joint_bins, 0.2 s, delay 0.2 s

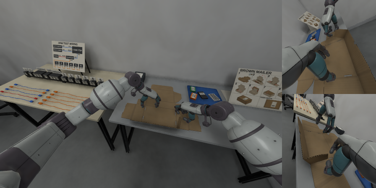R joints 53 47 -38 109 64 -54 -13, 685 -150 69, 11 15 -98, 62 76 19, 18, tips 24 31 134, 25 85 135, 9 54 93. L joints 68 35 -45 98 71 -74 -29, 713 79 93, 0 1 -100, -32 95 1, 78, tips 22 -11 154, 30 -109 155, 6 -110 155. Torso joints 468. Base. Camera 203 20 655, 73 18 -66, 24 -97 0

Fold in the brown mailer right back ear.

133 120 136 98 175 114 67 44 128 128 128 128 128 128 128 128 128 121 128 129 152 92 119 188 103 128 124 128 128 134 128 128 134 128 128 128 128 128
